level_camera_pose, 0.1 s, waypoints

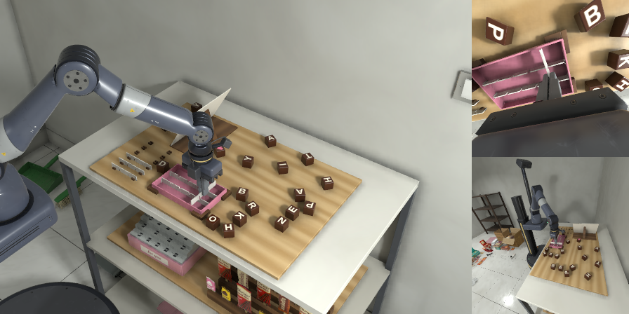R -94 1033 1111, 0 100 0, 80 0 -60, 1. Base. Camera 1085, 0 63 77, 100 0 0
R477758528500600500580500440001 B500500500

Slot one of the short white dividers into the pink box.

R477760528500600500580500440000
